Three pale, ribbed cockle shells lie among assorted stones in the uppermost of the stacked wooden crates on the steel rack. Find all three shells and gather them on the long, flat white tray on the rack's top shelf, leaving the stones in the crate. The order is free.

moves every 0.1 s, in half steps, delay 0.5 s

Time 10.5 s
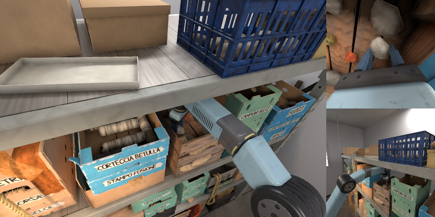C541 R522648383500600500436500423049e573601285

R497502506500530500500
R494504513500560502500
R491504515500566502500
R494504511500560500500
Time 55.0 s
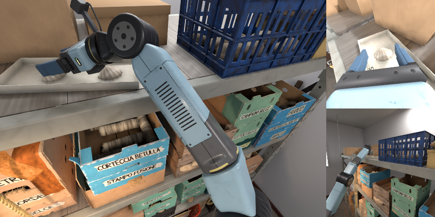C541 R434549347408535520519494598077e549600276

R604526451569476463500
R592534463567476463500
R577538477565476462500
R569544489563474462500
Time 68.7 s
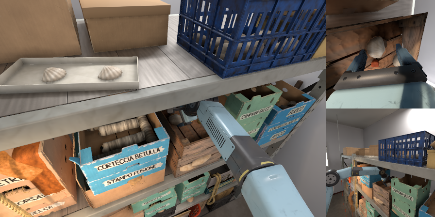C541 R521638396471578555473438574083e563589255

R500514500460556542500
R498520500458550531500
R498520502460544522500
R493520503461540514500
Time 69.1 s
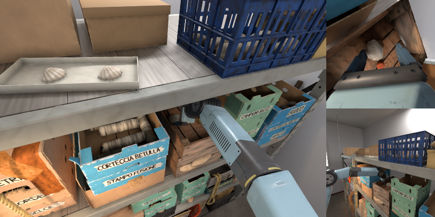C541 R522637396466573559523445580083e564588252

R495520505464536508500
R493520505469530503500
R493518505474526500500
R495512503480520499500
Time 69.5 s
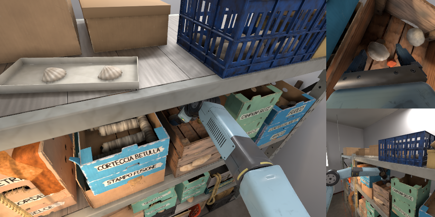C541 R521641396469581549562478575083e559591258

R495508503486514498500
R498502502492508499500
R498500500496504499483
hold
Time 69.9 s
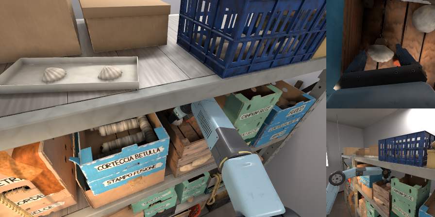C541 R520645397475589538578495563083e554594265

hold
hold
hold
hold
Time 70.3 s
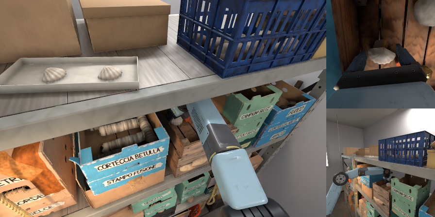C541 R520647398479593531583500556083e550597270

hold
R500494498
R500490500502500500500
R500484500504500503500
R498482500506500503500
R500482500505500505500
R498486500506500503500
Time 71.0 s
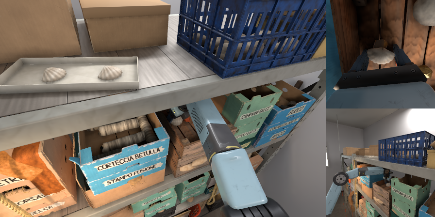C541 R520647398479593531583500555069e550597270

R500490500504500503500
R498494498
hold
hold
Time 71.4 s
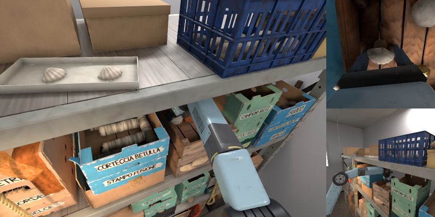C541 R520644398478591534583500555069e551597269

R501494492513496506500
R501488484524492512500
R505478472530492515500
R505476468528492515500
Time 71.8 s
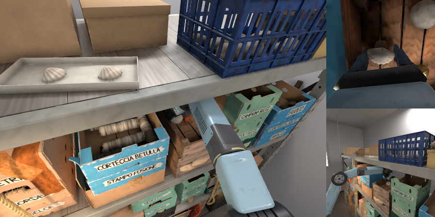C541 R520643399476590535583500555069e551596268

R512470464528494517500
R517468460526496517500
R518466454522498516500
R519462450518500515500
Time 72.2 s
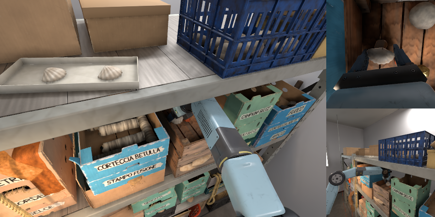C541 R520641397470584544581499558069e557592259

R519460446515502517500
R520460444513502516500
R518460442514504515500
R514460440512504514500
